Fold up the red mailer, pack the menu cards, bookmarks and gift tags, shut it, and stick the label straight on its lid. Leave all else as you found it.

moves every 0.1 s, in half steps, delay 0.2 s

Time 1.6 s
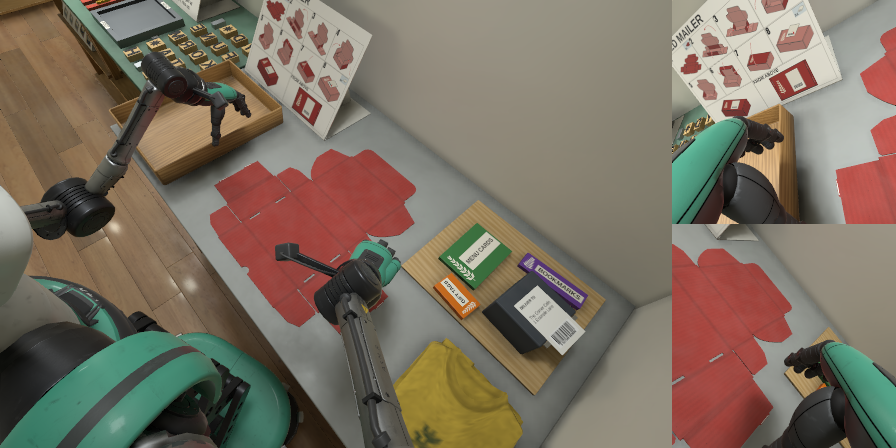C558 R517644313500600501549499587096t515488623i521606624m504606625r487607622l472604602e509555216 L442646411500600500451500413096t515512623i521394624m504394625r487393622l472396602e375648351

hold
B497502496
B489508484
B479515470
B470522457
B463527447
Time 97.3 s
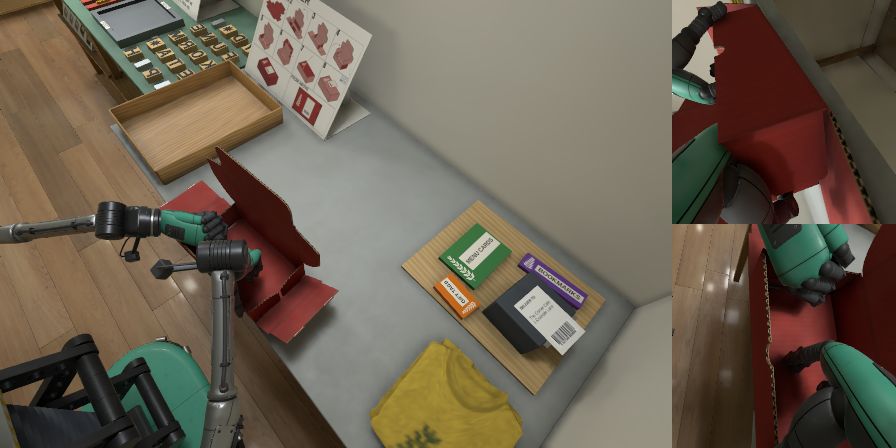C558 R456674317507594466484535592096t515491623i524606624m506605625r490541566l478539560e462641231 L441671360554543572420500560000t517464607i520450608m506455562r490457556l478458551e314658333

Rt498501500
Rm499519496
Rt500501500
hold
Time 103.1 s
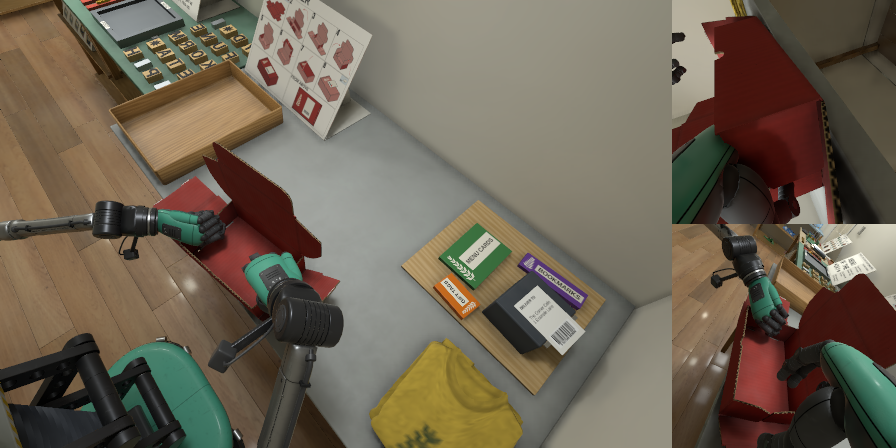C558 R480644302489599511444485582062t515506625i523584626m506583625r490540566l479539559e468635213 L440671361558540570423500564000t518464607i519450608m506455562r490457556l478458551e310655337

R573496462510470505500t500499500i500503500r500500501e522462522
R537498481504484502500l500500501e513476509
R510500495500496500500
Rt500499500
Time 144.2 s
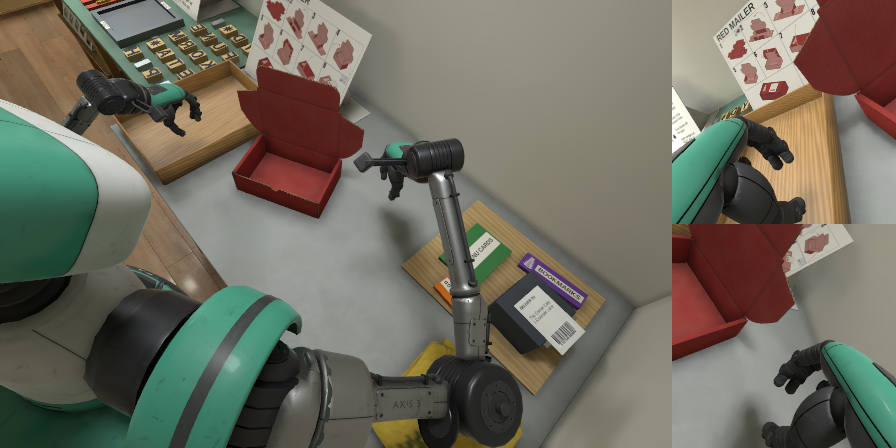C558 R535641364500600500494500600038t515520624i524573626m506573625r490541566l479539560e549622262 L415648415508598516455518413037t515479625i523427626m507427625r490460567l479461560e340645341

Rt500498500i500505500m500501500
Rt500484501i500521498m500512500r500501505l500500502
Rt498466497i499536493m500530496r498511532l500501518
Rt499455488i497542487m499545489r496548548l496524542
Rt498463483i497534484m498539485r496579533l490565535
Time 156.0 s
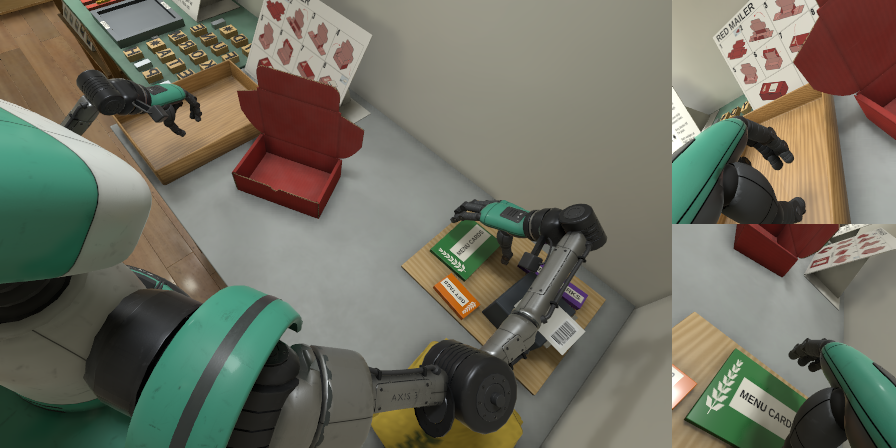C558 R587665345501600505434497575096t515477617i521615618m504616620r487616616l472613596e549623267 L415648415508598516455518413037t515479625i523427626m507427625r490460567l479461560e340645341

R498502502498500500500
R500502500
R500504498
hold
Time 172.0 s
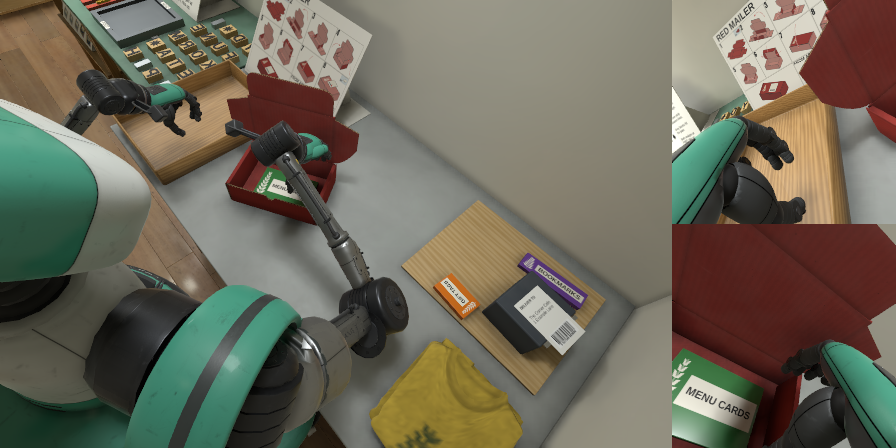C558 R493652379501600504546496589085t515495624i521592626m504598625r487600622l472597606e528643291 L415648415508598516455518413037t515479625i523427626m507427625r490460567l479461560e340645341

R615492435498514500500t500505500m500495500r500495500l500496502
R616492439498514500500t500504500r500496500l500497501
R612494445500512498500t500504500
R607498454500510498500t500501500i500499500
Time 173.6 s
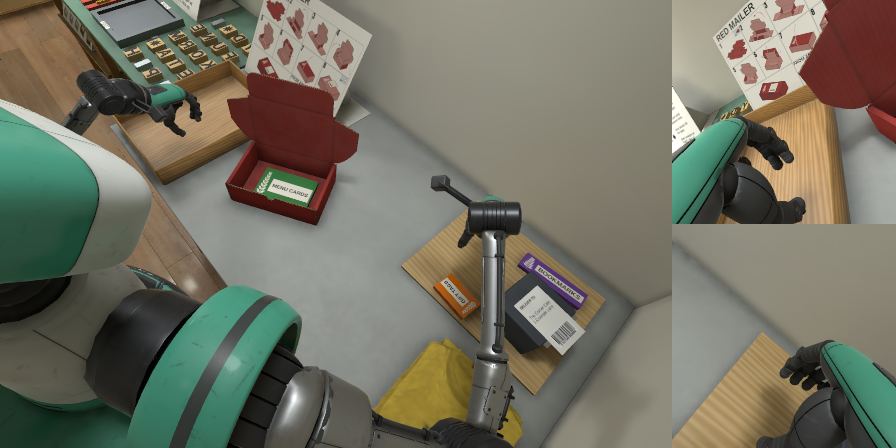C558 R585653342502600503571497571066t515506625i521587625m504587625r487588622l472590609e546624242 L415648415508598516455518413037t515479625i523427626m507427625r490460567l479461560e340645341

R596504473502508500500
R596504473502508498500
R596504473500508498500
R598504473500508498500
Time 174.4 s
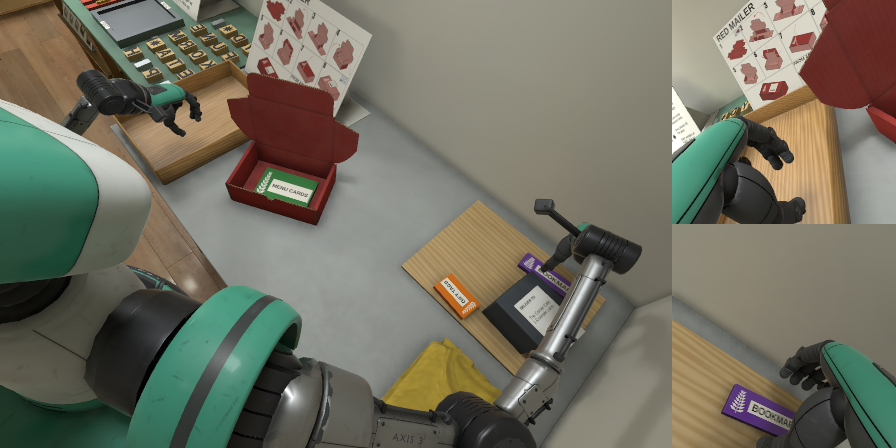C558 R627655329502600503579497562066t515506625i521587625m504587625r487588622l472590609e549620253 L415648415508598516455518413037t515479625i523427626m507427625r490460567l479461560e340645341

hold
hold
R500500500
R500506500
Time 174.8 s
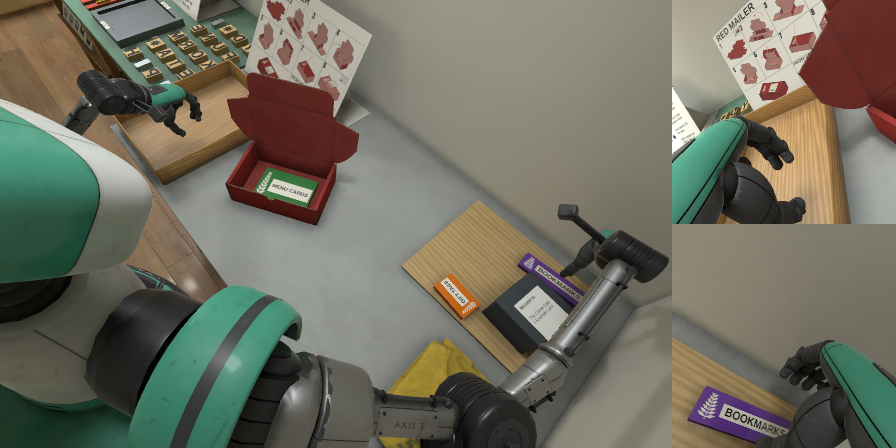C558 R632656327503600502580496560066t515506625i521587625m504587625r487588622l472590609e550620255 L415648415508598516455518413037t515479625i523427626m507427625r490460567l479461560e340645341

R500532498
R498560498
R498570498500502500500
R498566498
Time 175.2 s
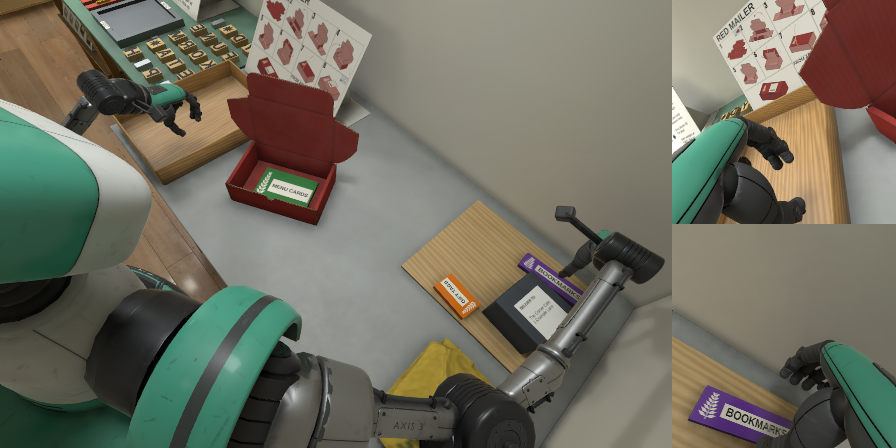C558 R632661327503600502580496560066t515506625i521587625m504587625r487588622l472590609e549622255 L415648415508598516455518413037t515479625i523427626m507427625r490460567l479461560e340645341

R498554498
R500538498
R500530500
R500528500
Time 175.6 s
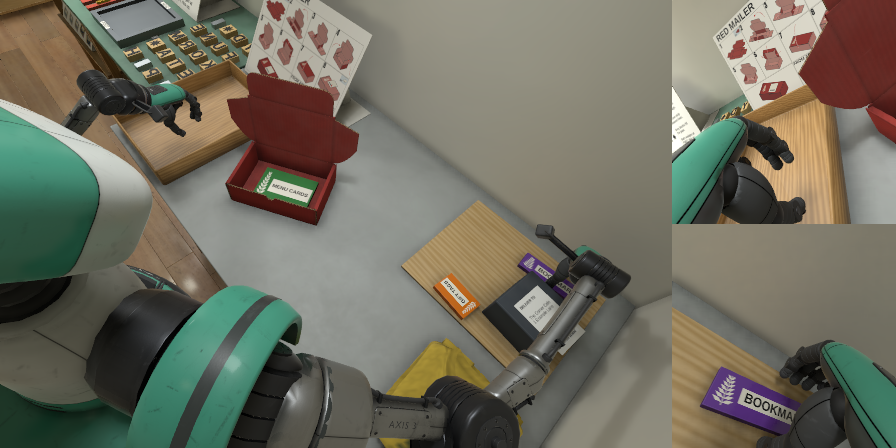C558 R631674327503600502580496560066t515506625i521587625m504587625r487588622l472590609e547627255 L415648415508598516455518413037t515479625i523427626m507427625r490460567l479461560e340645341

R500516500
hold
hold
hold
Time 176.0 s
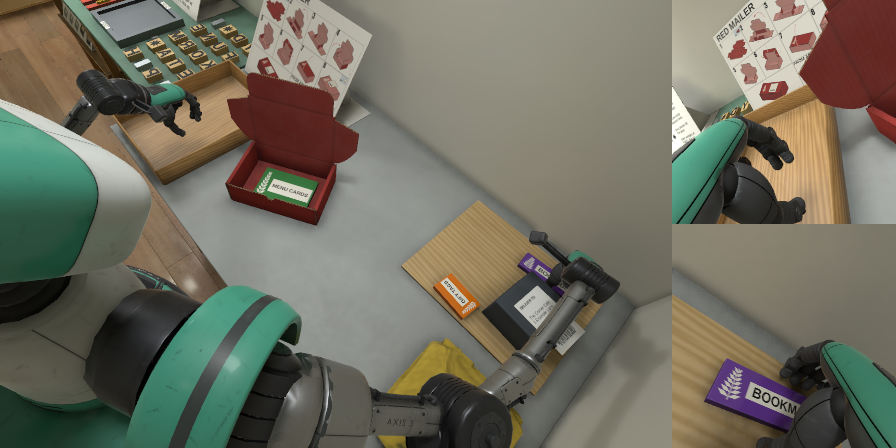C558 R631677327503600502580496560066t515506624i521587625m504587625r487588622l472590609e546628256 L415648415508598516455518413037t515479625i523427626m507427625r490460567l479461560e340645341

R500506500t500505500i500495500m500495500r500495500l500495500
hold
R500504500i500495500m500495500r500495500l500495500
Rt500505500i500495500m500495500r500495500l500495500
Rt500505500i500495500m500495500r500495500l500495500
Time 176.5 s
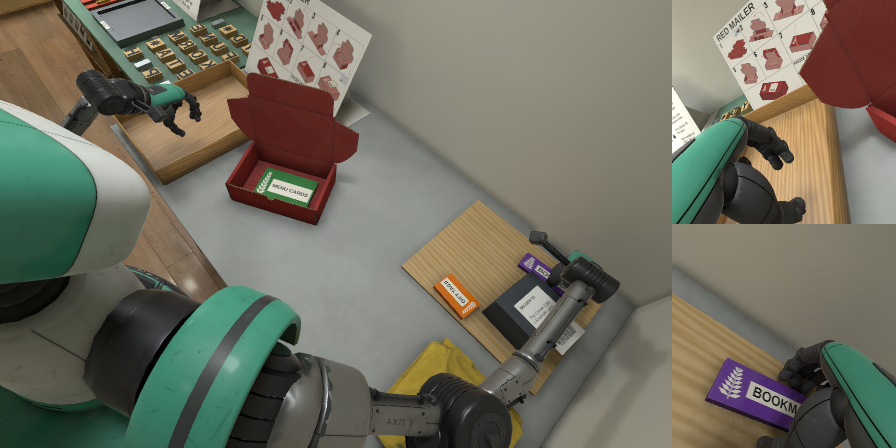C558 R631677327503600502580497560061t515507624i521582625m504583626r487583622l473584609e546628256 L415648415508598516455518413037t515479625i523427626m507427625r490460567l479461560e340645341

Rt500505500i500495500m500495500r500495500l500495500
Rt500505500i500495500m500495500r500495500l500495500
Rt500506500i500495500m500495500r500495500l500495500
Rt500506500i500495500m500495500r500495500l500495500
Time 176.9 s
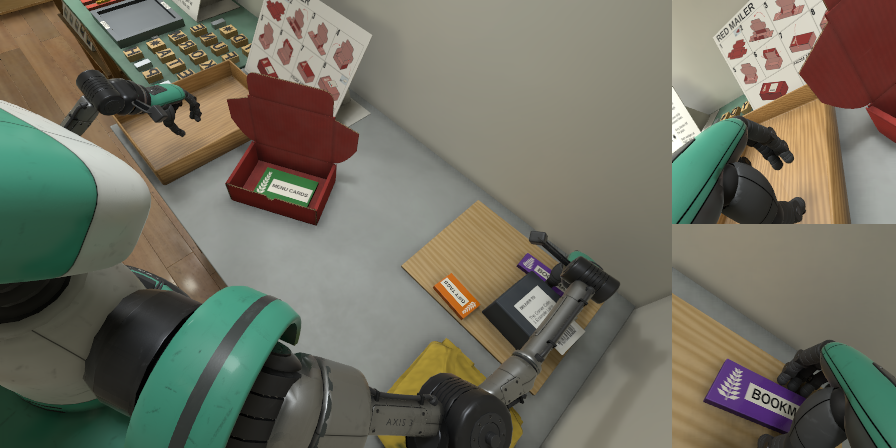C558 R631677327503600502580497560053t515508624i521577625m504577626r487578622l473578609e546628256 L415648415508598516455518413037t515479625i523427626m507427625r490460567l479461560e340645341

Rt500506500i500495500m500495500r500495500l500495500
Rt500506500i500495500m500495500r500495500l500495500
Rt500506500i500495500m500494500r500494500l500495500
Rt500502500i500495500m500499500r501500500l500495500
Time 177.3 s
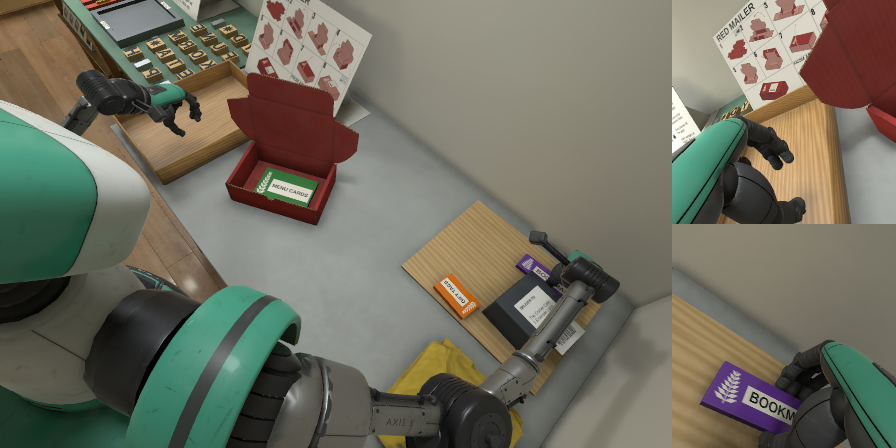C558 R631677327503600502580496560044t515511624i521569625m504570626r487571622l472571609e547628256 L415648415508598516455518413037t515479625i523427626m507427625r490460567l479461560e340645341

Rt500503500i500499500m500499499r500499500l500495500
Rt500511499i500497499m500497499r500498499
Rt501519498i500493498m500495498r500497499
R500500500t501525496i500490497m500494498r500497499
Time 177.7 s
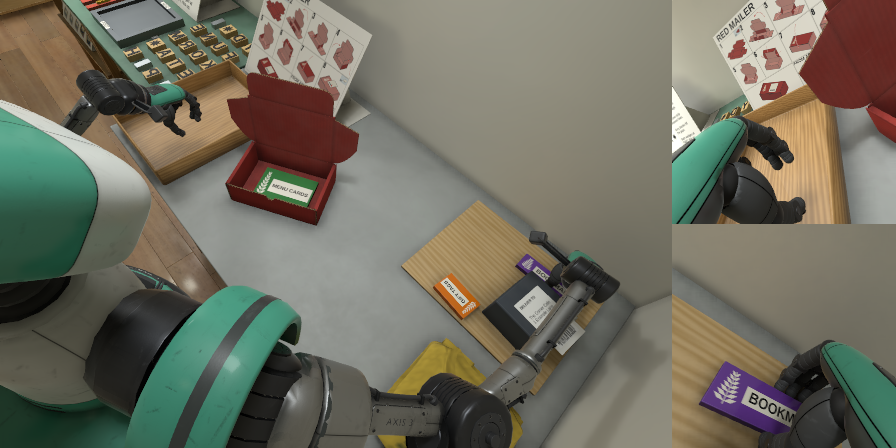C558 R631677327503600502580496560042t515511624i521567626m504569626r487570622l472565609e547628256 L415648415508598516455518413037t515479625i523427626m507427625r490460567l479461560e340645341

R500486500m500494498
R500466500t501524496i500489497m500492498l500499500
R500440500i500488497
R498422500
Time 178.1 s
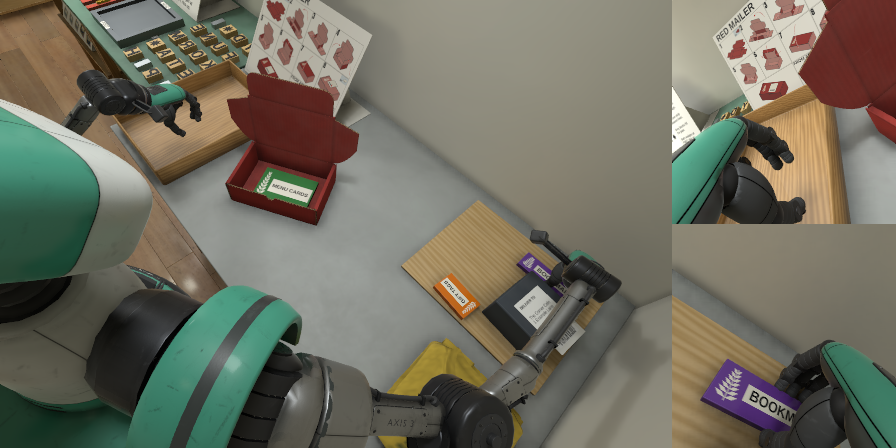C558 R631676327503600502580497560040t516513624i521567625m504569625r487570622l472564609e547627256 L415648415508598516455518413037t515479625i523427626m507427625r490460567l479461560e340645341

R498416500i499488497
R496418500
R482426505500498502500e509470487
R465436513500494500500
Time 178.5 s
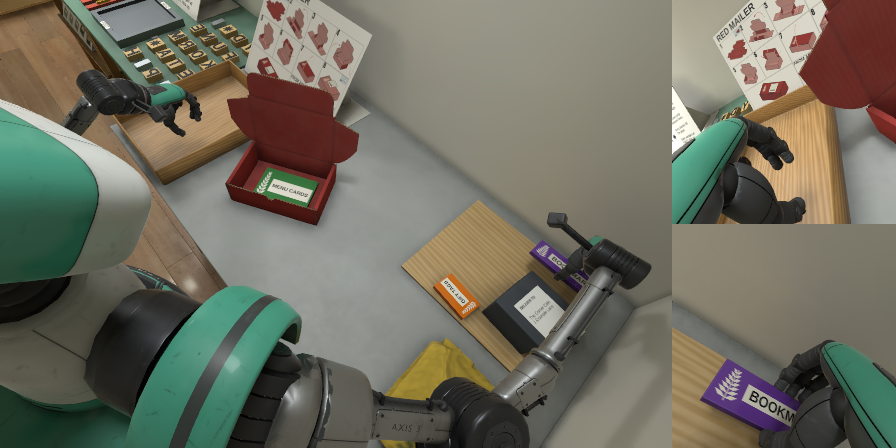C558 R631657327503600502580496560040t516513624i521567626m504568626r487570622l472563609e549621254 L415648415508598516455518413037t515479625i523427626m507427625r490460567l479461560e340645341

R437464521500492500500
R414490531500492500500t499523497
R404504535498490502500
R404506535498490502500
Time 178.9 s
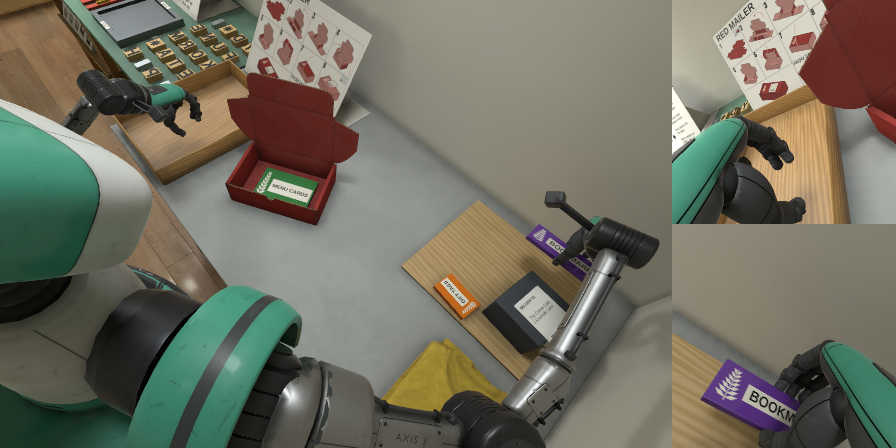C558 R618649332504600503577495563040t516513624i521567626m504568626r487569622l472563609e549618247 L415648415508598516455518413037t515479625i523427626m507427625r490460567l479461560e340645341

R404508535500490502500
R404506535500488502500
R406506533500488500500
R404506533500490500500
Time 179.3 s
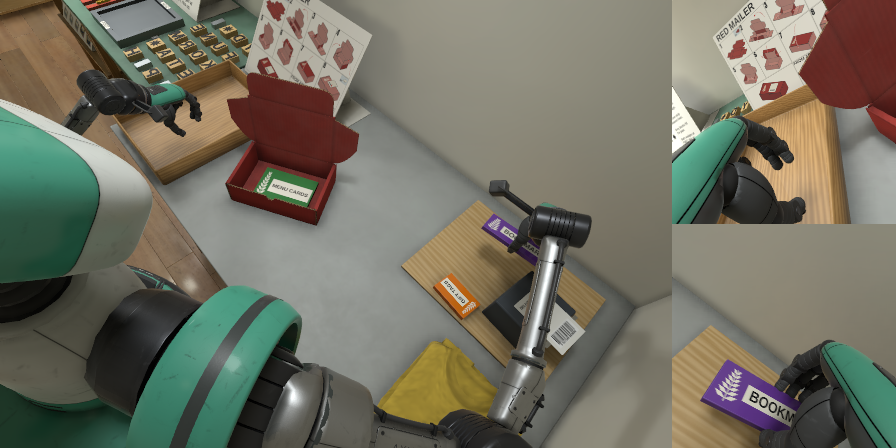C558 R598650340503600503572496569040t515513625i521567626m504568626r487570622l472563609e548621244 L415648415508598516455518413037t515479625i523427626m507427625r490460567l479461560e340645341

R404506535498490502500
R406506535498490502500
R406506535500490502500
R406506535500488502500
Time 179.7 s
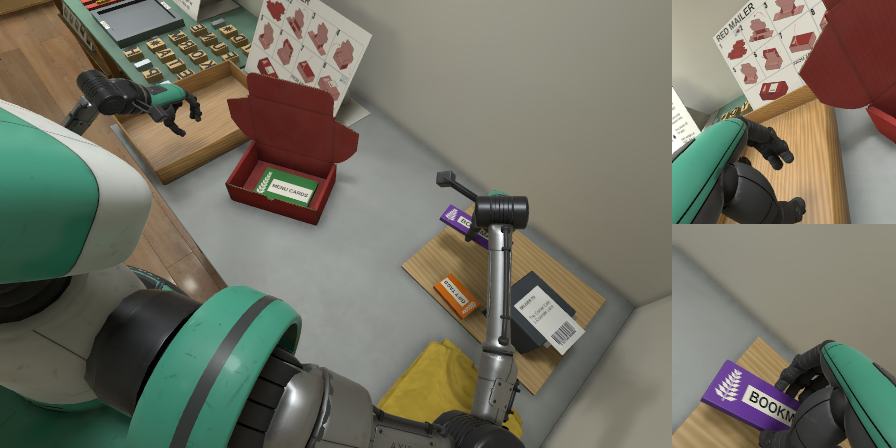C558 R580651346503600502567496574040t515513625i521567626m504568626r487570622l472563609e547623245 L415648415508598516455518413037t515479625i523427626m507427625r490460567l479461560e340645341

R406504533500488500500
R406504533500490500500
R406506535500490502500
R406506535500490502500
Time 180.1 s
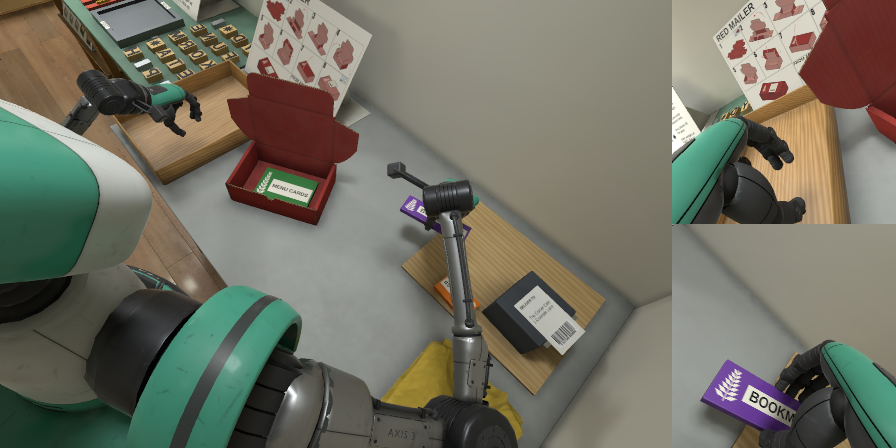C558 R559652354503600503561496579040t515513625i521567626m504568626r487570622l472563609e546627250 L415648415508598516455518413037t515479625i523427626m507427625r490460567l479461560e340645341

R406504535500490500500t499523496r501497500
R408504535500490500500
R406506535500490502500
R406506535500488502500
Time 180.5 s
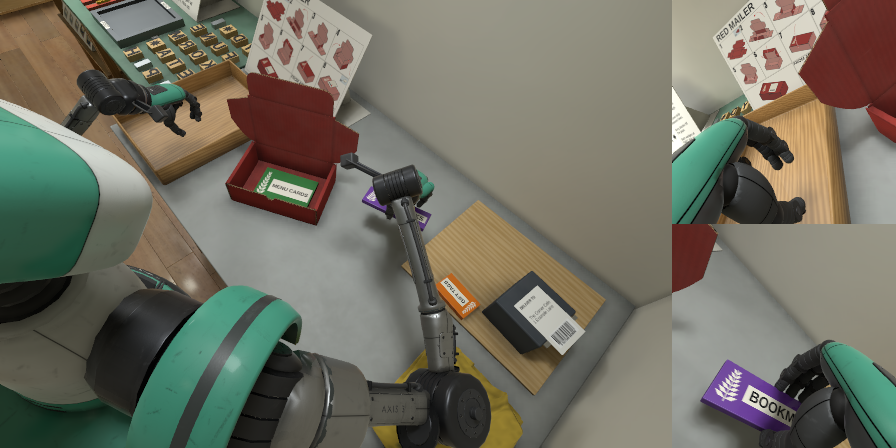C558 R536654363502600503554496584040t515513625i521567626m504568626r488570622l472563609e542635263 L415648415507598516455518413037t515479625i523427626m507427625r490460567l479461560e340645341

R406504535500488500500
R406504535500490500500
R406506535500490500500
R406506535500490500500
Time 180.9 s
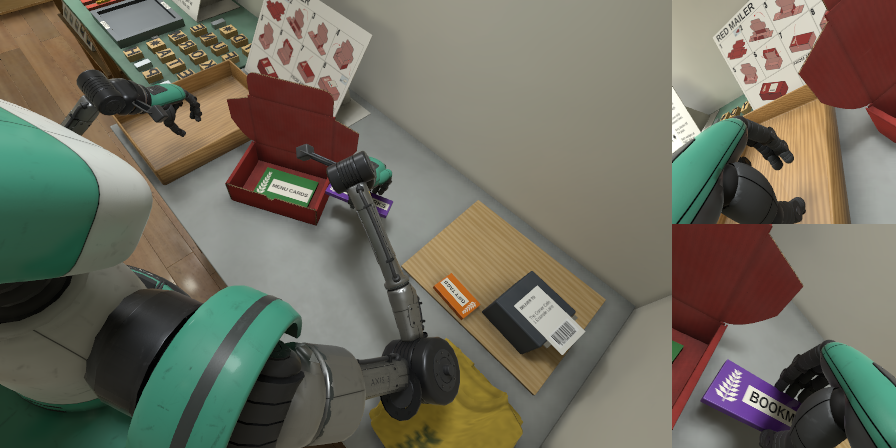C558 R517655370502600503548497588040t515513625i521567626m504568626r488570622l472563609e538640273 L415648415507598516455518413037t515479625i523427626m507427625r490460567l479461560e340645341

R406504535500490502500
R406504535500490502500
R408504535500490500500
R406504535500490500500
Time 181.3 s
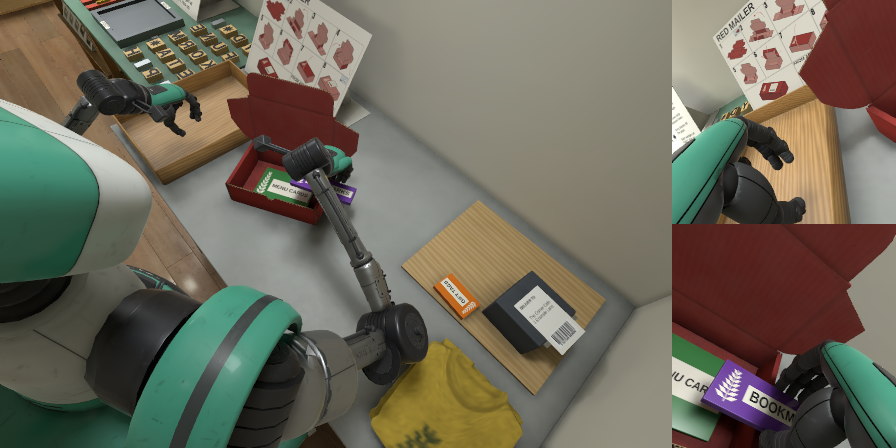C558 R494656379501600503540497592040t515513625i521567626m504568626r488570622l472563609e526645290 L415648415507598516455518413037t515479625i523427626m507427625r490460567l479461560e340645341

R406504535500490502500
R412504533502490502500e453496548
R445504520502494500500
R482500505
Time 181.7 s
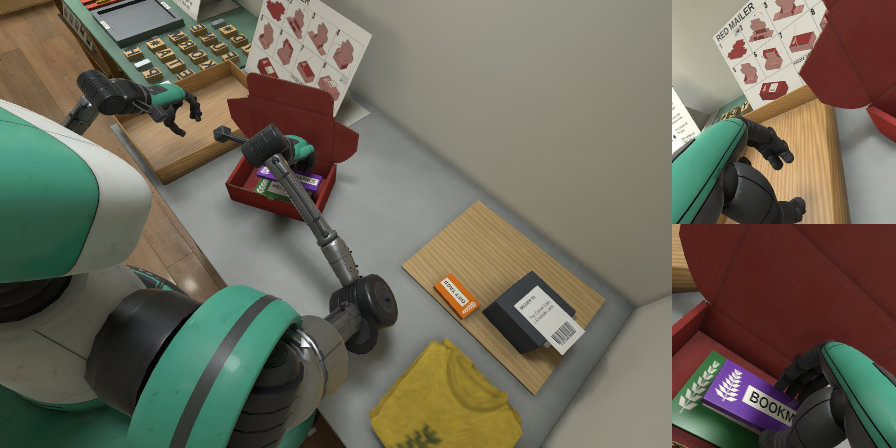C558 R474657387501600503533497594040t515513625i521567626m504568626r488570622l472563609e515645302 L415648415508598516455518413037t515479625i523427626m507427625r490460567l479461560e340645341

hold
hold
hold
hold
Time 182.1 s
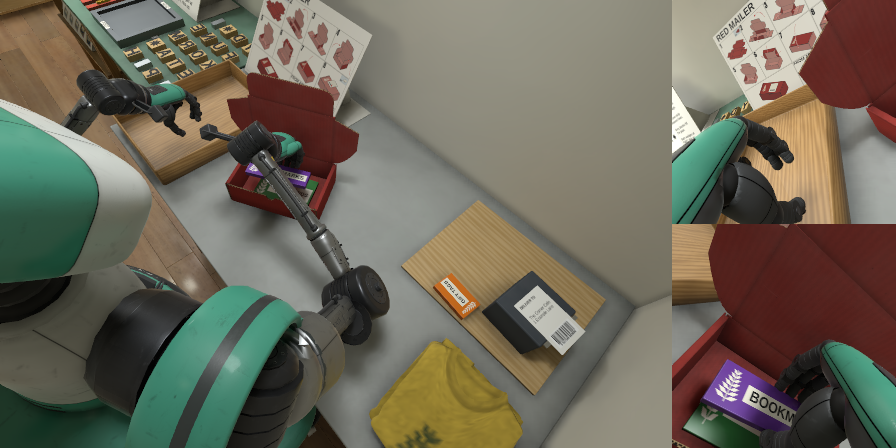C558 R472658388501600503532497595040t515513625i521567626m504568626r488570622l472563609e514645303 L415648415508598516455518413037t515479625i523427626m507427625r490460567l479461560e340645341

R503520516
R508540529
R508554521
R505558510
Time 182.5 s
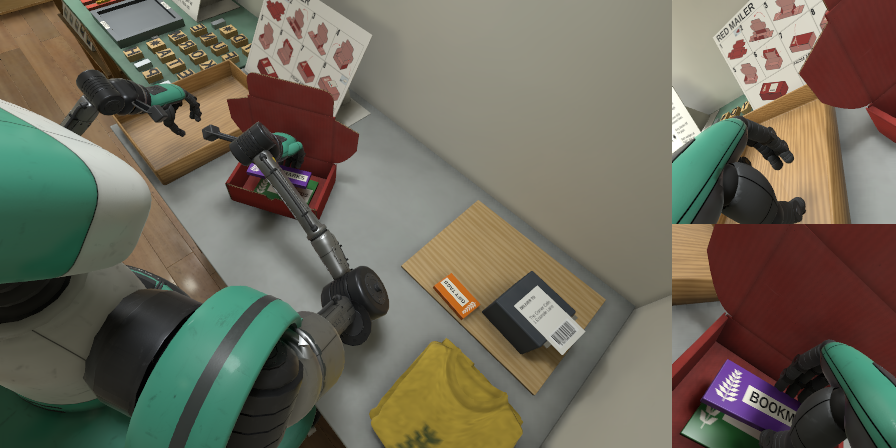C558 R472661390501600503532497595040t515513625i521567626m504568626r488570622l472563609e514645303 L415648415508598516455518413037t515479625i523427626m507427625r490460567l479461560e340645341

R502550504
R500540500
R500530500
R500520500500500500500
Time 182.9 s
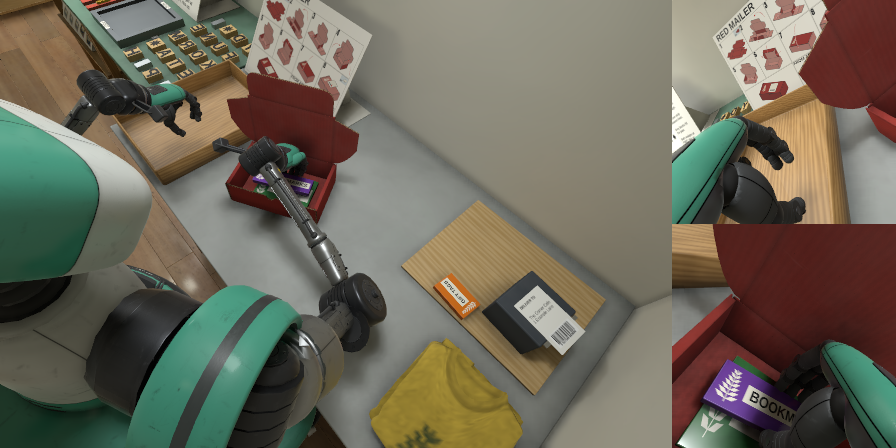C558 R473672392501600503532497595040t515513625i521567626m504568626r488570622l472563609e513648301 L415648415508598516455518413037t515479625i523427626m507427625r490460567l479461560e340645341

R500510500
hold
hold
hold
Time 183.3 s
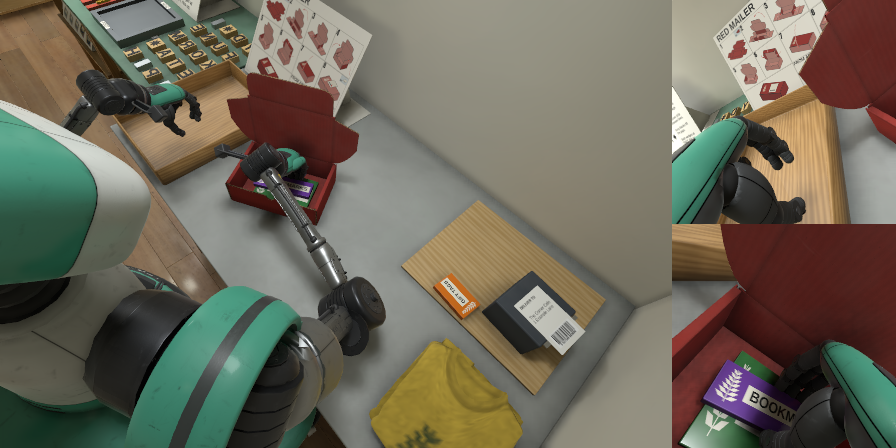C558 R473675393501600504532496595040t515513625i521567625m504568626r488569622l472563609e513649299 L415648415508598516455518413037t515479625i523427626m507427625r490460567l479461560e340645341

R500500500500500500500
hold
hold
hold
R500498500
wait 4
R500502500t499512499i500494499m500496499r500498500
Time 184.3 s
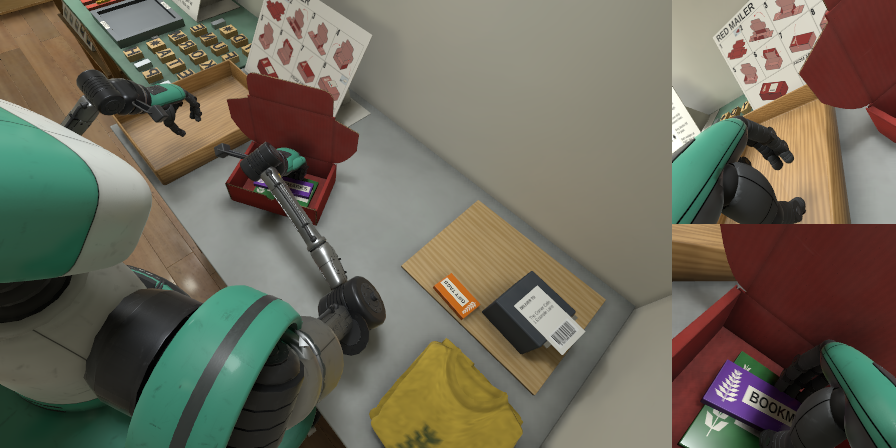C558 R473675393501600504532496595040t515513625i521567626m504568626r488569622l472563609e513649300 L415648415508598516455518413037t515479625i523427626m507427625r490460567l479461560e340645341

R500506498t500499500i500499500m500499500r500499500
R500508498498500500500i500501500m500501500r500501500l500501500
Rt500499500i500502500m500502500r500502500l500502500
Rt500498500i500502500m500502500r500503500l500503500
Rt500497500i500503500m500503500r500503500l500504500
R502506498t500492500i500512500m500511500r500511499l500512500
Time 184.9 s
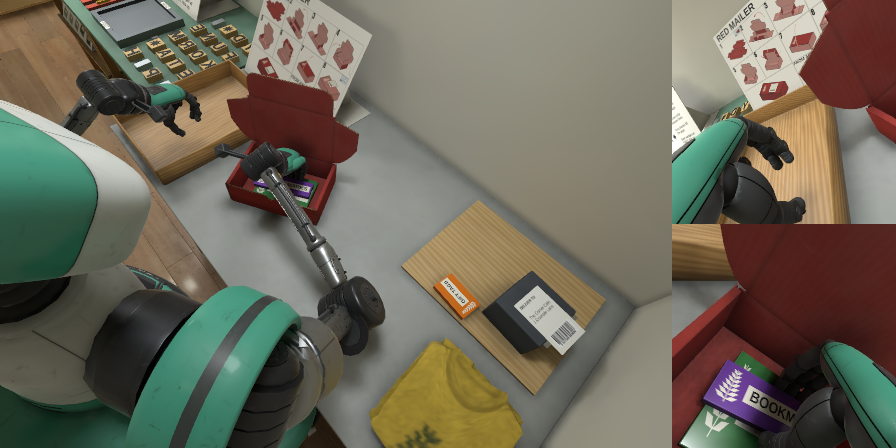C558 R473675393501600503532497595044t515511625i521569626m504570626r488571622l472565609e513649300 L415648415508598516455518413037t515479625i523427626m507427625r490460567l479461560e340645341

Rt500487499i500517499m500518499r500515499l499522500
Rt500480499i500519500m501524498r500517499l500520499
Rt500476497i500517500m501524498r500516500l501516497
Rt500475493i500515500m501525497r500513500l501513495
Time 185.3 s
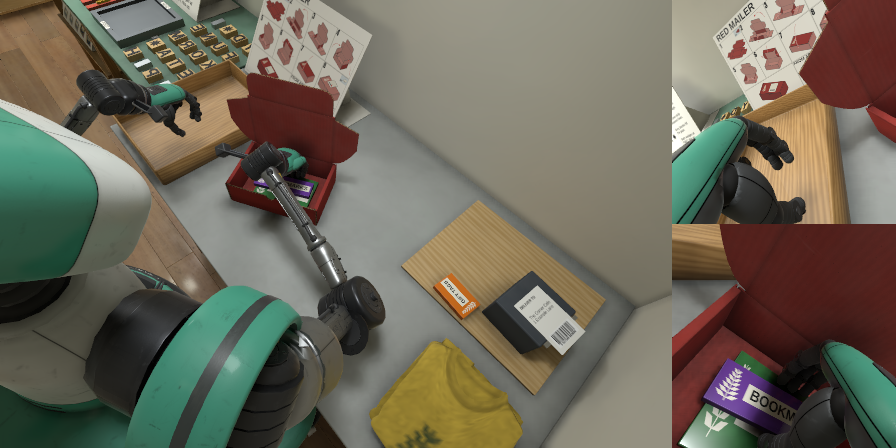C558 R473675393501600503532497595065t515504624i521584626m504584626r488585622l471584610e513649300 L415648415508598516455518413037t515479625i523427626m507427625r490460567l479461560e340645341

Rt501477489i500515497m500524495r500513499l501512495
Rt501491495m500518495r500510499l500509495
Rt502495497m500516496r500508499l499507496
Rt498494497
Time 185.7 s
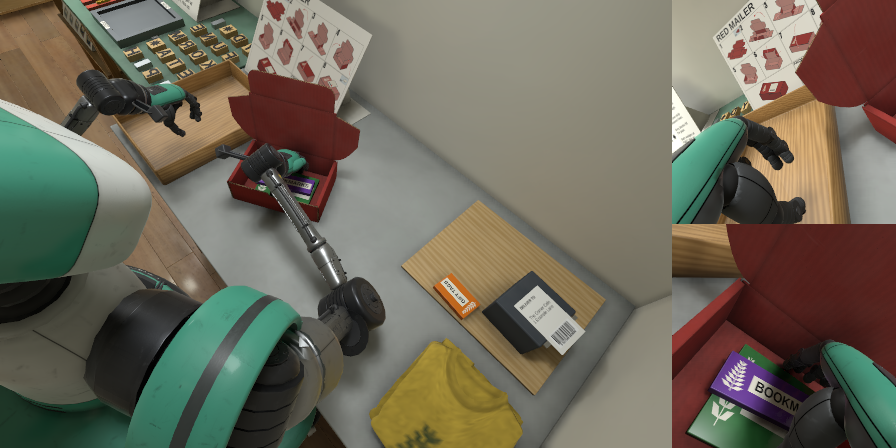C558 R473676392501600503532497595096t515481620i521604625m505607624r487603621l473601604e513649299 L415648415508598516455518413037t515479625i523427626m507427625r490460567l479461560e340645341

Rt500491495m499503500
R500496500t500497498m499498500
Rt501503501i500503499m499498500
R500480498t501510504i500499500m499498500
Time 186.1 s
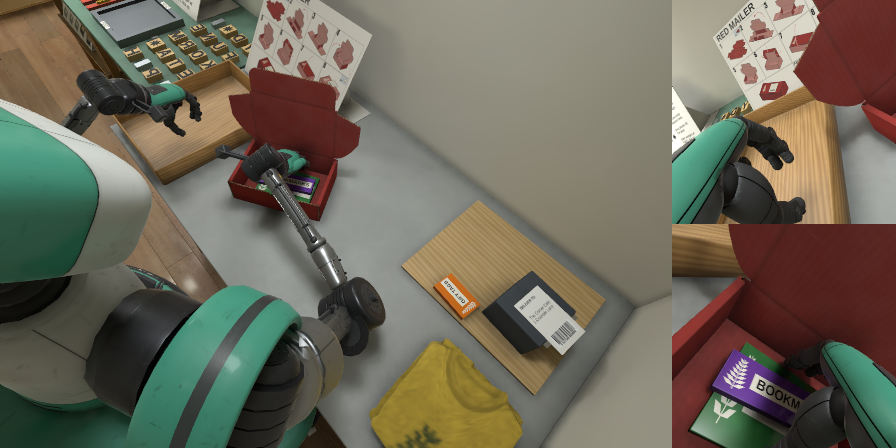C558 R473676392501600503532497595096t514484621i521604625m505610624r487609621l472606601e513649299 L415648415508598516455518413037t515479625i523427626m507427625r490460567l479461560e340645341

R500454498t500515505i500496501m500497501
R498432494t500498500i500503499m500501500
R495420488
R498418474500496500500
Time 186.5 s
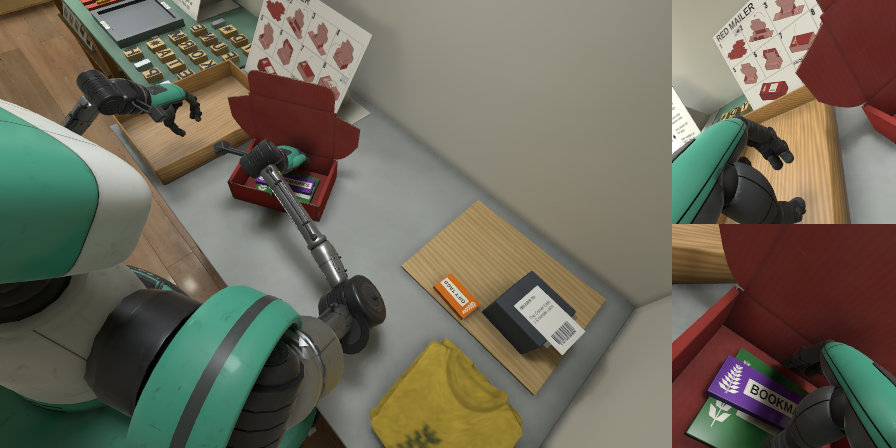C558 R473669392501600503532497595095t515495625i521602625m504606625r487609621l472606601e513647302 L415648415508598516455518413037t515479625i523427626m507427625r490460567l479461560e340645341

R507426455500494498500
R530448448500490498500
R562478451498482500500e560494449
R587500455498478500500
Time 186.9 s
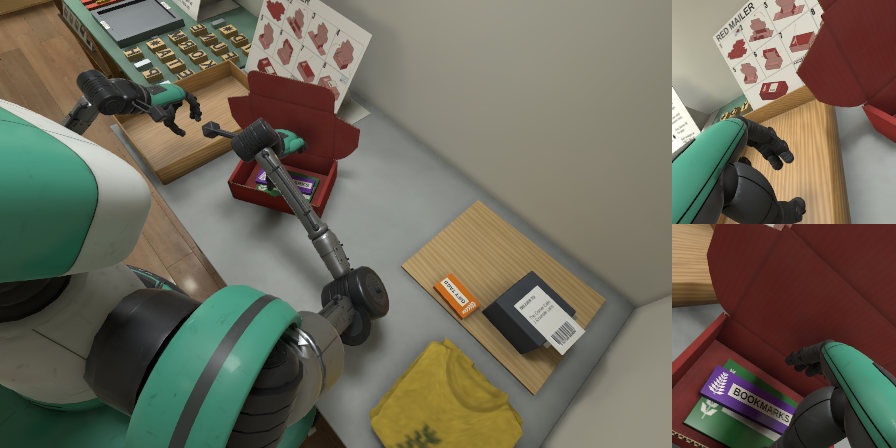C558 R474652385501600504529496596096t515486622i521608623m504609624r487609621l472606601e517645301 L415648415508598516455518413037t515479625i523427626m507427625r490460567l479461560e340645341

R593504457498478500500
R591504455498478500500
R589502455500478500500
R587502453500478500500
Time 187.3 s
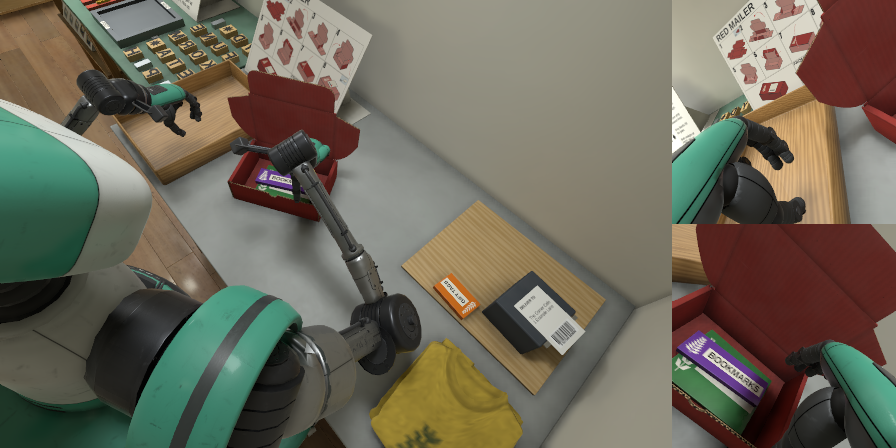C558 R492652376501600503514497599096t515485622i521608623m504609624r487609621l472606601e531643284 L415648415508598516455518413037t515479625i523427626m507427625r490460567l479461560e340645341

R586504449500478500500
R586504445500478500500
R582504444498478500500
R580504442498478500500e531442409
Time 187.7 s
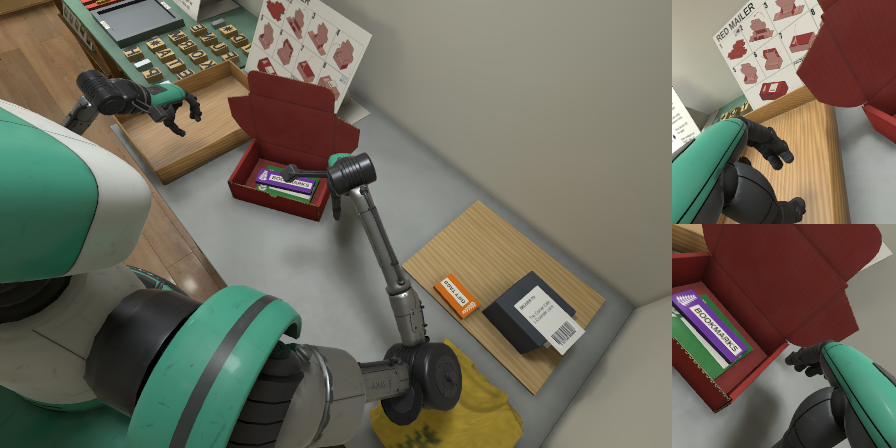C558 R509652366500600503499497600096t515485622i521608623m504609624r487609621l472606601e539639269 L415648415508598516455518413037t515479625i523427626m507427625r490460567l479461560e340645341

R578504442500478500500
R578502440500478500500
R576500438500478500500e497466434
R576502438498478500500
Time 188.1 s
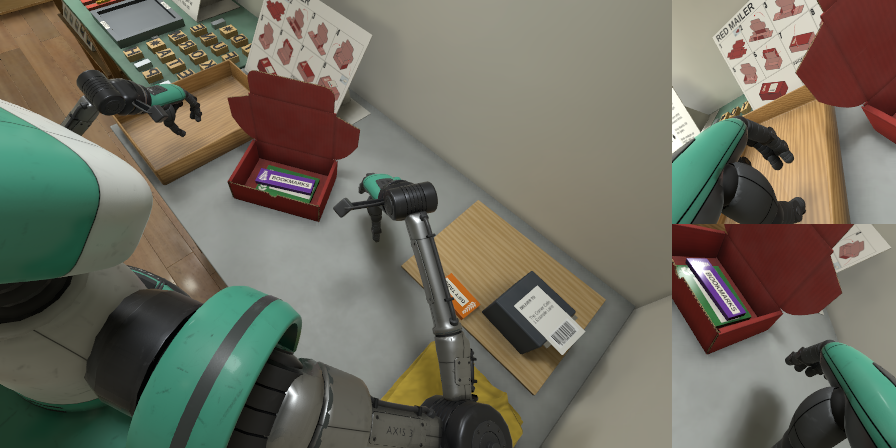C558 R529654352500600503480497598096t515485622i521608623m504609624r487609621l472606601e546624244 L415648415508598516455518413037t515479625i523427626m507427625r490460567l479461560e340646341

R578504438498478500500
R580504438498478500500
R579504436498480500500
R579504436498480498500
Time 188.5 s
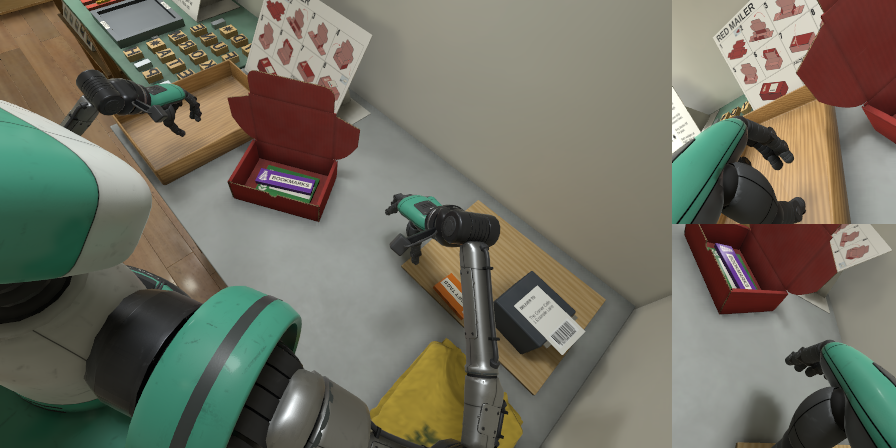C558 R546654338499600503464497593096t515485622i521608623m504609624r487609621l472606601e542626235 L415648415508598516455518413037t515479625i523427626m507427625r490460567l479461560e340645341

R578506438498478498500
R578506438498478500500
R579506436498478500500e508484501
R560504449498484500500
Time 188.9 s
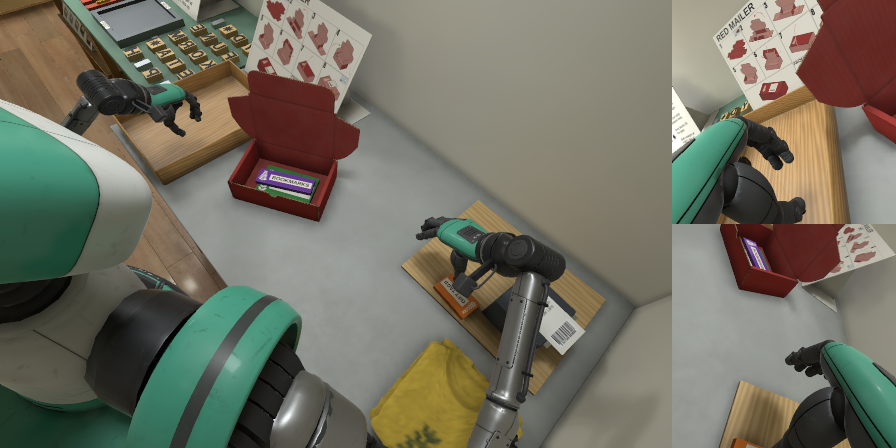C558 R563655324500600503450497587096t515485622i521608623m504609624r487609621l472606601e541627233 L415648415508598516455518413037t515479625i523427626m507427625r490460567l479461560e340645341

R528502476496492500500
hold
hold
hold
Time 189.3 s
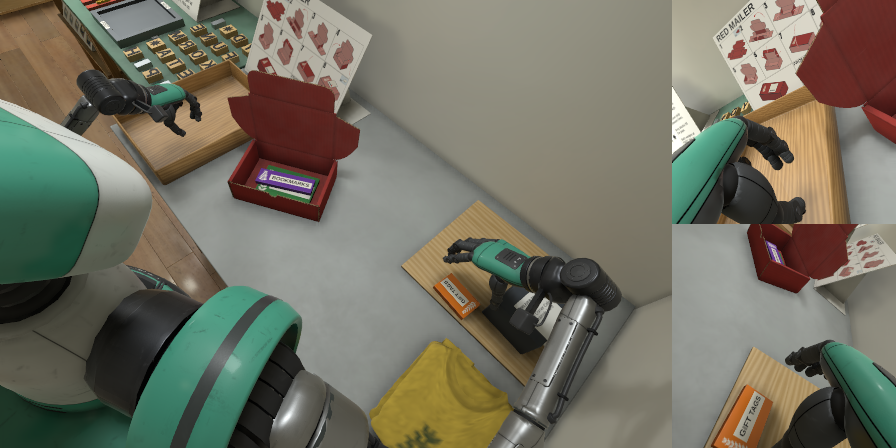C558 R574655316499600502442498581096t515485622i521608623m504609624r487609621l472606601e542625233 L415648415508598516455518413037t515479625i523427626m507427625r490460567l479461560e340645341

R498534498
R498564496500502500500
R498574494
R498568496500502500500
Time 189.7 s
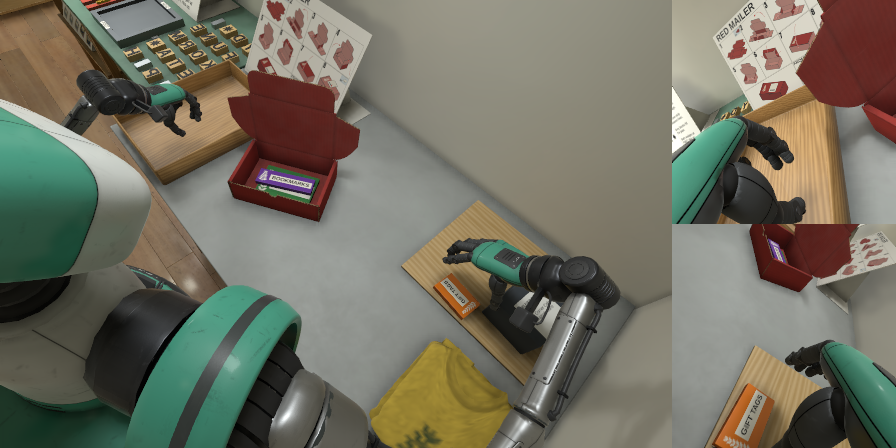C558 R573658316499600501442498581096t515485622i521608623m504609624r487609621l472606601e541626233 L415648415508598516455518413037t515479625i523427626m507427625r490460567l479461560e340645341

R500552498
R500538498
R500530500
R500528500
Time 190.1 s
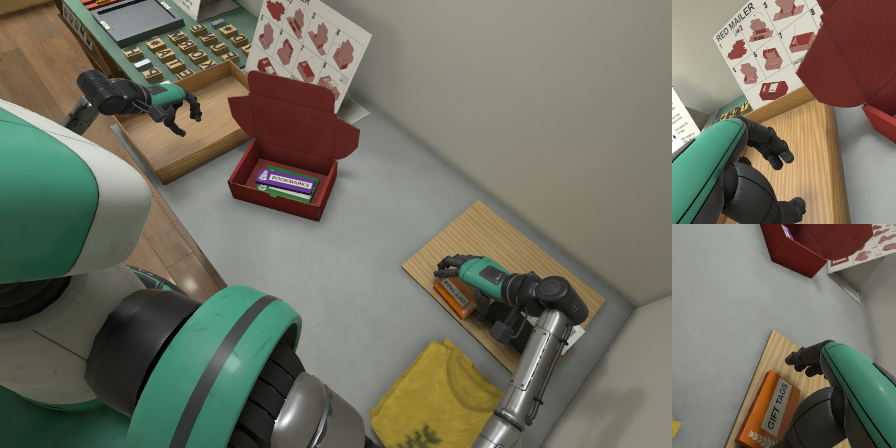C558 R573674315499600501443499582096t515485622i521608623m504609624r487609621l472606601e538631232 L415648415508598516455518413037t515479625i523427626m507427625r490460567l479461560e340645341

R500516500
hold
hold
R500500500
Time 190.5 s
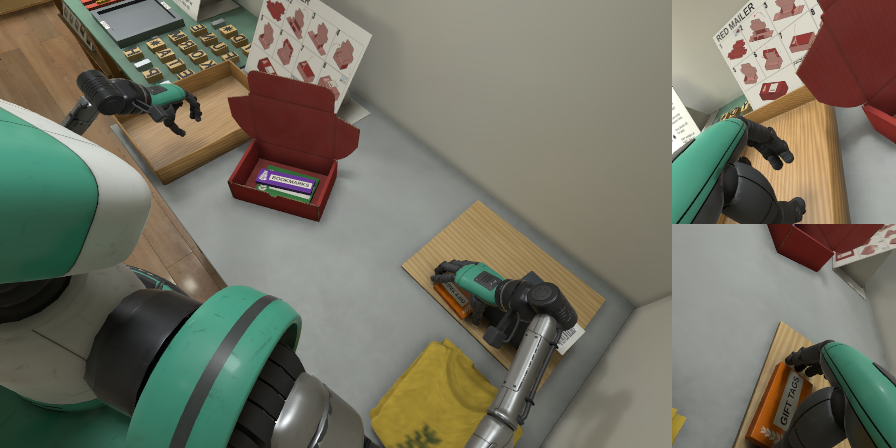C558 R573678315499600501443499582096t515485622i521608623m504609624r487609621l472606601e537632233 L415648415508598516455518413037t515479625i523427626m507427625r490460567l479461560e340645341

R500502500
R500504500
R500506500
R500500500
Rt500501500
hold
